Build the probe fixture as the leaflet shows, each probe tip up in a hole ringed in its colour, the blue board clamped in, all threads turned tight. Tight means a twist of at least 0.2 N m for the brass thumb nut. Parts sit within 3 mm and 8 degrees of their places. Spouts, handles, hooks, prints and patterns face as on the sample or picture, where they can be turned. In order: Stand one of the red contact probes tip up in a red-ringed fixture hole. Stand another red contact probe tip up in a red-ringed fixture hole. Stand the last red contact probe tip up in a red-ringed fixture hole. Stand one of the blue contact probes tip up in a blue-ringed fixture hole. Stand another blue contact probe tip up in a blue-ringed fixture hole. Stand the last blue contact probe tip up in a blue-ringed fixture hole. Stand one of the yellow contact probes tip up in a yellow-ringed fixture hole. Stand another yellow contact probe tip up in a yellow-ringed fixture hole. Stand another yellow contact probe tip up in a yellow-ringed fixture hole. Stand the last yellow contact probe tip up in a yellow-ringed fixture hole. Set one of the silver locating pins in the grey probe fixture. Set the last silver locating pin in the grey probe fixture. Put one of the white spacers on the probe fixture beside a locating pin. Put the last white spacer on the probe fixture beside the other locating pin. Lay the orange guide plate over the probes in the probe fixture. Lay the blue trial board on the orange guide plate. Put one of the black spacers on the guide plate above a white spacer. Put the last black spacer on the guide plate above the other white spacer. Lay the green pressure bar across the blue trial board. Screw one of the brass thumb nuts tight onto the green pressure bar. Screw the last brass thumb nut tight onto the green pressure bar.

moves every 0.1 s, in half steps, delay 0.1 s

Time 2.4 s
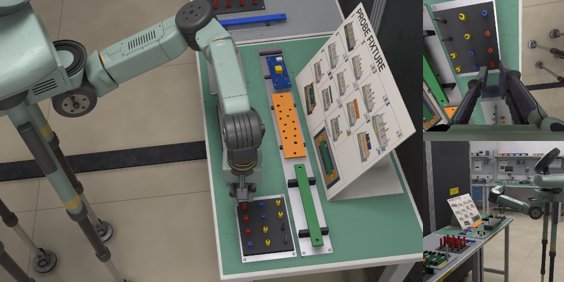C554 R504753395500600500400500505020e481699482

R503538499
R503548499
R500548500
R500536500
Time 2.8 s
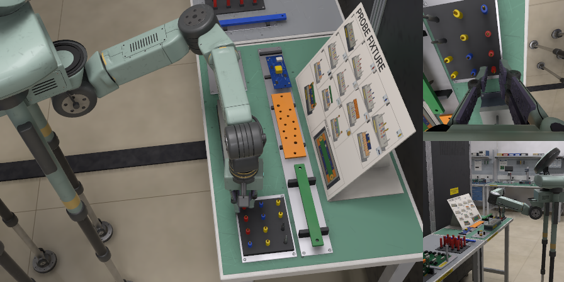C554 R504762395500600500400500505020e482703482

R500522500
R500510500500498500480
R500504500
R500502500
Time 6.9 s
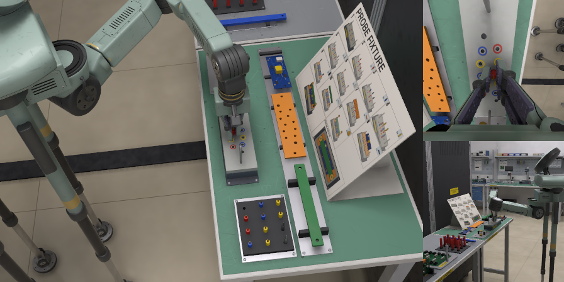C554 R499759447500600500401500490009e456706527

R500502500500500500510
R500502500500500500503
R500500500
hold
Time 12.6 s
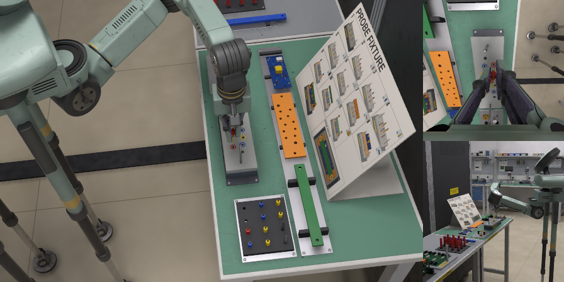C554 R499743434500600500400500492009e463697516

R498546504
R500520500
R500506500
hold
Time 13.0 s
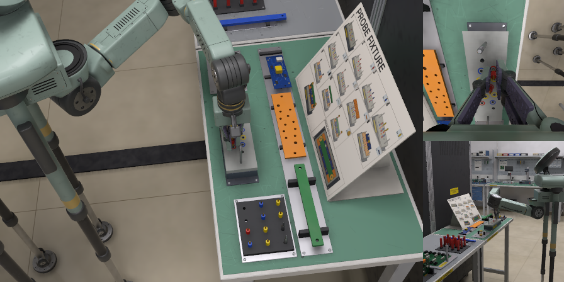C554 R499754436500600500400500490009e463702519

hold
R500504500
R500510500
R500514500
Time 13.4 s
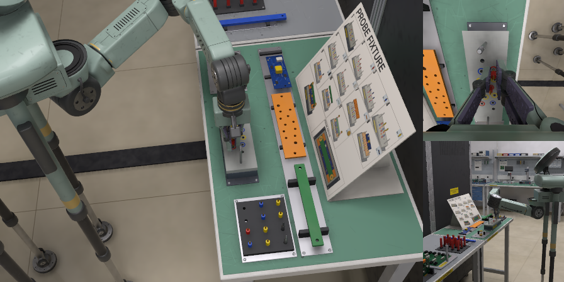C554 R499755436500600500400500490009e463702519

R500514500
R500514500
R500516500
R500516500
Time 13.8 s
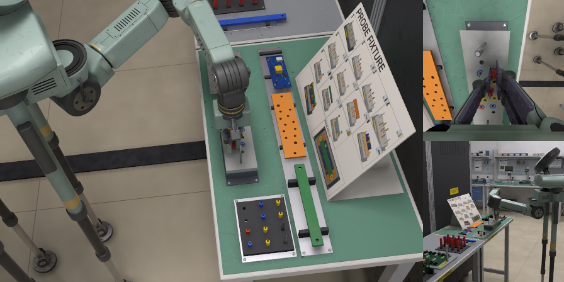C554 R499758436500600500400500490009e463703519

R500516500
hold
R500510500
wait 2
R500506500
R500502500500500500510
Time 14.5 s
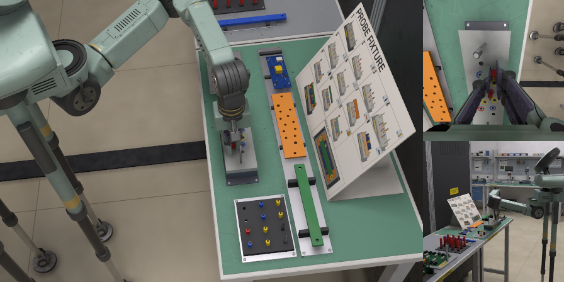C554 R499759436500600500400500490009e463704519

R500502500500500500503
hold
R500498500
R500494500
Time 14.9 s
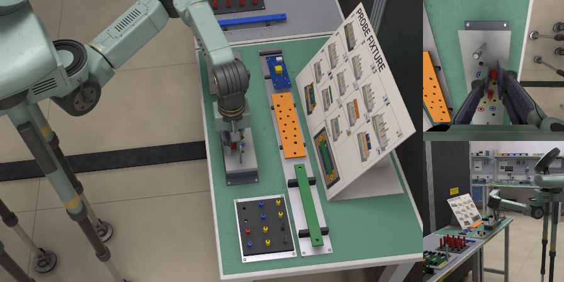C554 R499759436500600500400500490012e463704519

R500482500
R501466498e500492496
R502440496
R500418491500500500508
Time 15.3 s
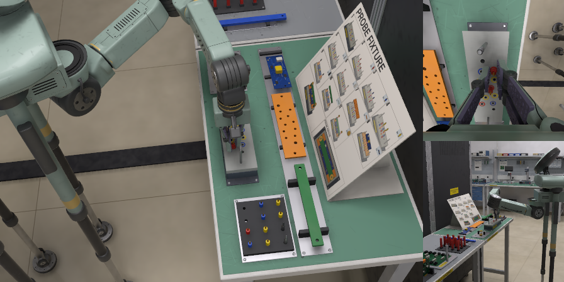C554 R499754436500600500400500490012e463702519

R503408472500502500500
R506418452502506501500
R510448427502506501500
R512482408500506500500
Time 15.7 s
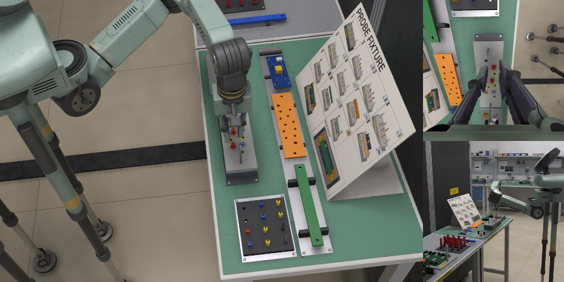C554 R500736428500600500400500493020e465694512

R513516402500506500500
R513534402500506500500
R513546406498506499500
R512552408498506499500
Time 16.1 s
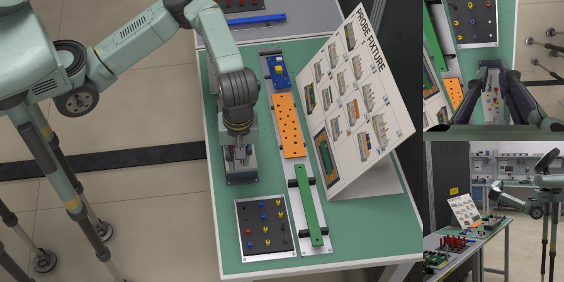C554 R502739407500600501400500497020e474692494

R511556410498506499500
R512556412498506499500
R511556419498506499500
R509554424498506499500
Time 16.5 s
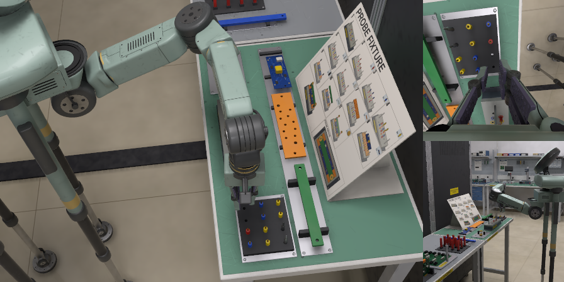C554 R505750388499600500400499502020e481697477

R508546444
R504532469
R502518487
hold
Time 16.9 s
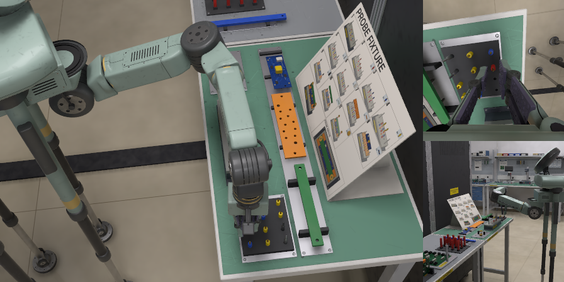C554 R506759378500600500400500504020e484702466

hold
R502500501
R502502501
R500510500
R500520500
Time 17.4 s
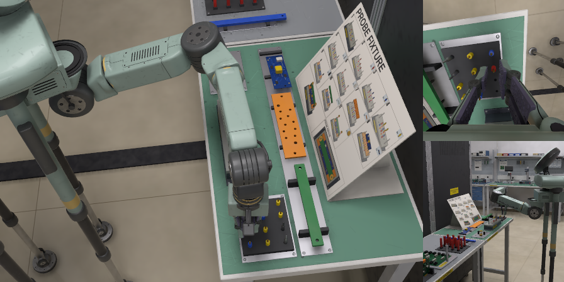C554 R506759378500600500400500504020e484702466

R500528500
R500530500
R499520502
R500510500500502500480
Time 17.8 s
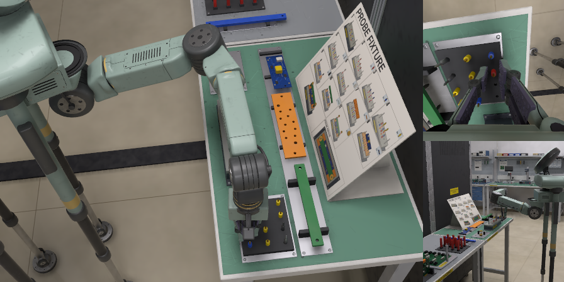C554 R506765378500600500400500504020e485705466

R500506500
hold
hold
hold
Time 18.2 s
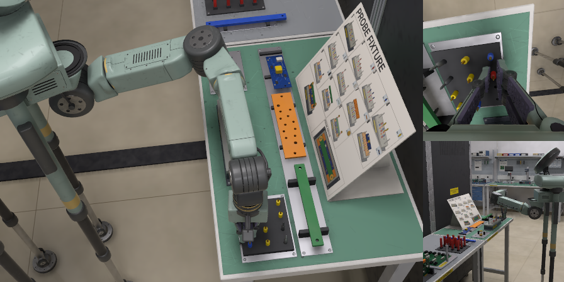C554 R506766378500600500400500505010e485706466

hold
hold
R500488500
R500474500
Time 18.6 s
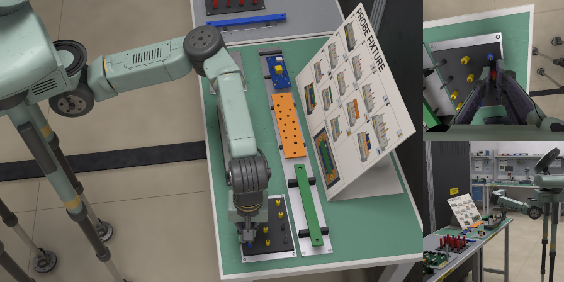C554 R506766378500600500400500505009e485705466

R501454507
R500440518
R498428539500498500500
R498422564502496501500
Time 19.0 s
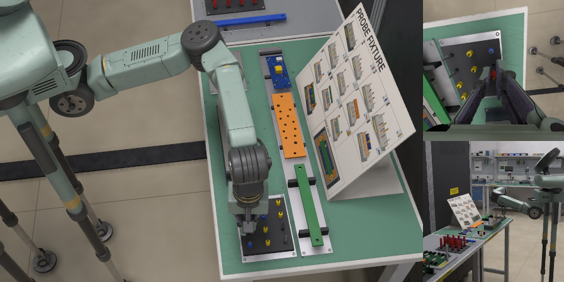C554 R506757380500600500400500505009e484701468

R498428586502494501500
R496444594502494501500
R496454603
R496460607502496501500
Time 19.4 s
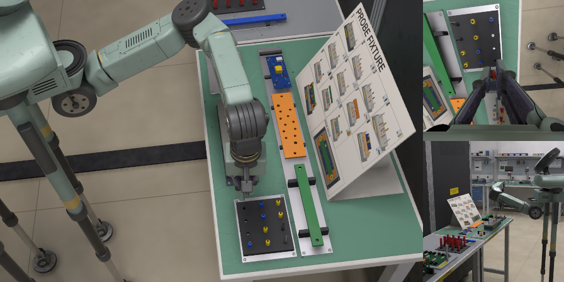C554 R505742396501600500400501501009e479694482

R497464610502494501500
R498470608
R497478610499496502500
R497484614499496502500
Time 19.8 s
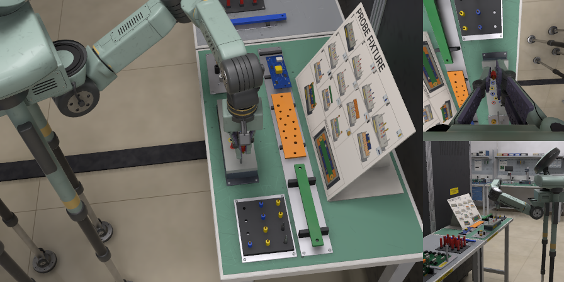C554 R505734419501600500400501498009e470691501

R497494614502494501500
R496506612e449524575
R496530607502496501500
R498552595500494500500
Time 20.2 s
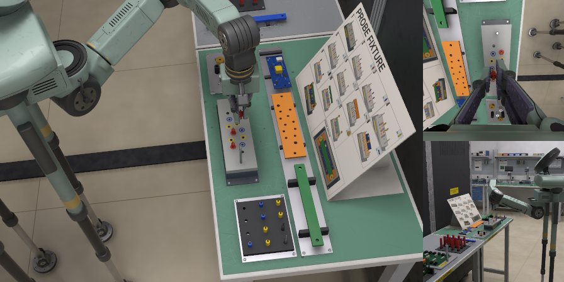C554 R504733443500600500400500494009e459694519

R499574569502494501500
R499588547502496501500
R499576524
R500552509
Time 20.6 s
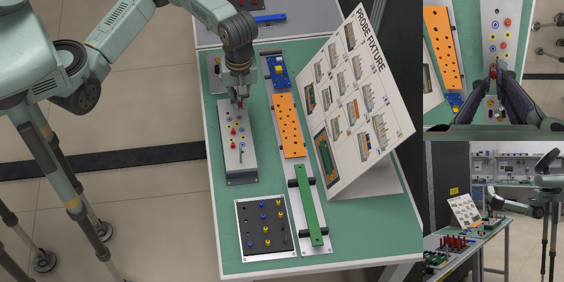C554 R504747459500600500400500491009e451704530

R500522500
hold
hold
R500506500
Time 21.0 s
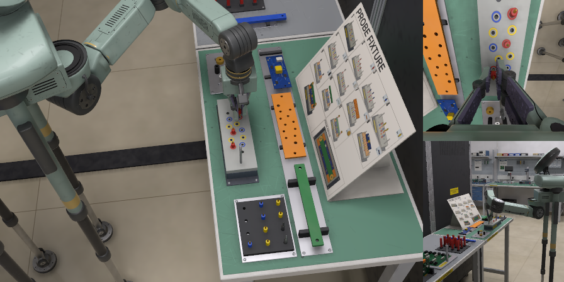C554 R504754460500600500400500491009e450707532

R500512500
R500514500
R500514500
R500514500
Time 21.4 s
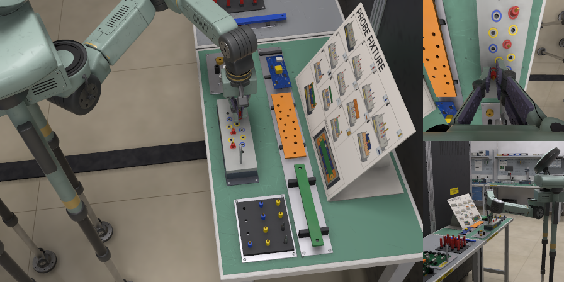C554 R504757460500600500400500491009e450708532

R500516500
R500516500
R500516500
hold
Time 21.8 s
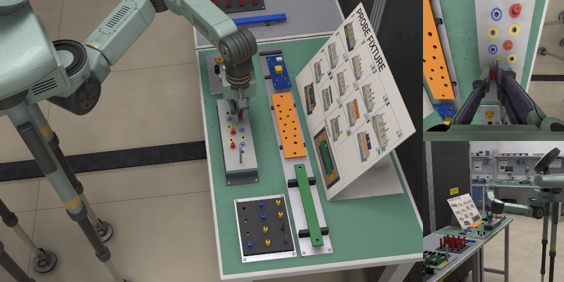C554 R504759460500600500400500491009e450709532

hold
R500506500
R500502500500500500510
R500502500500500500503
hold
R500498500
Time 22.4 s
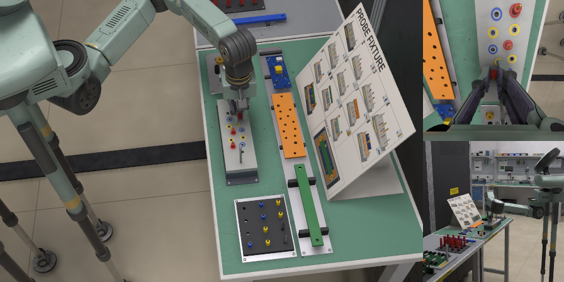C554 R504759460500600501400500491012e450709532

R500492500
R500480500
R501462498
R503436486
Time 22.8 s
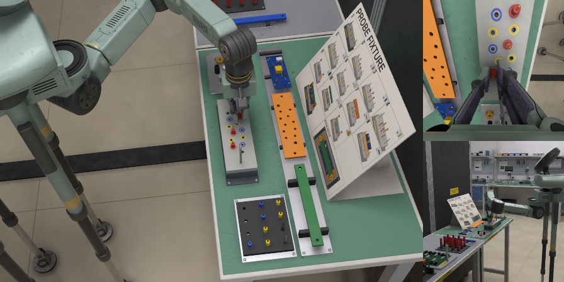C554 R504757460500600500400500491012e450709532

R505416471500500500508
R511424443500502500500
R515442416500506500500
R518464397500506500500
